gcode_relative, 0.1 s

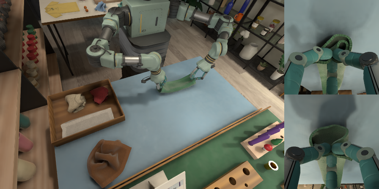R 482 -85 60, 4 36 -93, -82 55 18, 4, tips 0 -10 145, 8 4 144, -9 5 144. L 508 161 58, -3 -35 -93, 91 38 -18, 4, tips 0 10 144, 8 -2 143, -10 -4 145. Base. Camera 942 -475 742, -52 29 -81, 42 91 6

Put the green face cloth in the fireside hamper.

T1 G91 G1 X0.0 Y0.0 Z0.0 A0.0 B0.0 C0.0 S0.0
T2 G91 G1 X0.0 Y0.0 Z0.0 A0.0 B0.0 C0.0 S0.5
